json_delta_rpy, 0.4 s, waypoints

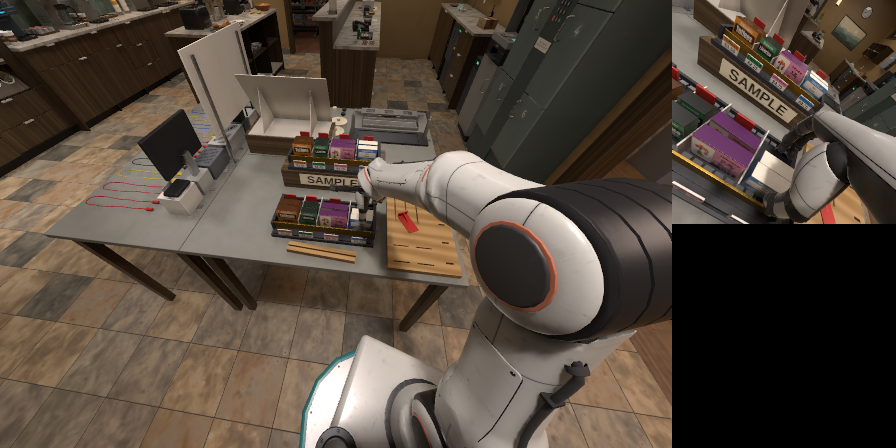R 567 332 99, -1 0 -100, 96 29 -1, 73, tips 21 19 177, 33 113 179, 9 113 178, -14 57 94, -30 55 85. Base. Camera 11 189 712, 58 26 -77, 41 -91 0

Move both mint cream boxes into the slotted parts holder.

{"arm": {"position": {"x": 0.4, "y": -0.3, "z": -36.3}, "rotation": {"roll": 0.1, "pitch": -0.1, "yaw": 0.0}, "thumb": {"thumb_x": 0.0, "thumb_y": -0.7, "thumb_z": 0.0}, "index": {"index_x": 0.0, "index_y": 0.1, "index_z": 0.0}, "middle": {"middle_x": 0.0, "middle_y": 0.1, "middle_z": 0.0}, "ring": {"ring_x": 0.0, "ring_y": 0.0, "ring_z": -0.4}, "little": {"little_x": 0.4, "little_y": 0.0, "little_z": 0.4}}}
